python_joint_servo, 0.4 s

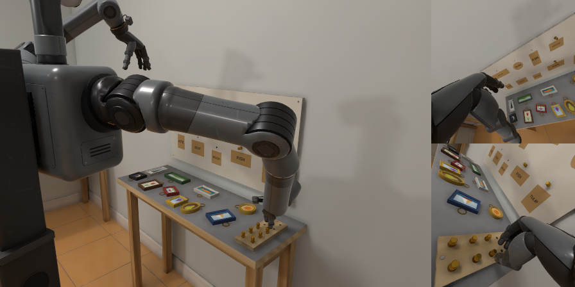R joints 29 85 -78 92 21 7 54, 519 -411 66, 11 4 -99, 88 45 11, 17, tips 17 30 124, 25 63 124, 6 64 125, -13 40 66. L joints 85 77 -39 103 -96 98 -135, 504 169 585, 0 0 -100, -100 0 0, 96, tips 17 13 122, 29 -106 123, 6 -107 125, -18 -107 121. Torso joints 688. Base. Camera -380 -667 596, 85 46 -26, 48 -88 2
right.servo_j([0.499, 1.479, -1.359, 1.607, 0.370, 0.128, 0.944])
right.gripper.move(0.017)
right.move_thumb(0.017, 0.030, 0.124)
right.move_index(0.025, 0.063, 0.124)
right.move_middle(0.006, 0.064, 0.125)
right.move_ring(-0.013, 0.040, 0.066)
left.servo_j([1.488, 1.346, -0.676, 1.800, -1.669, 1.718, -2.365])
left.gripper.move(0.096)
left.move_thumb(0.017, 0.013, 0.122)
left.move_index(0.029, -0.106, 0.123)
left.move_middle(0.006, -0.107, 0.125)
left.move_ring(-0.018, -0.107, 0.121)
torso.move(0.688)
base.move(0.000, 0.000, 0.000)

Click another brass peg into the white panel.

right.servo_j([0.433, 1.439, -1.298, 1.591, 0.373, 0.113, 0.905])
right.move_thumb(0.017, 0.030, 0.123)
right.move_index(0.025, 0.062, 0.125)
right.move_middle(0.006, 0.063, 0.124)
right.move_ring(-0.013, 0.040, 0.067)
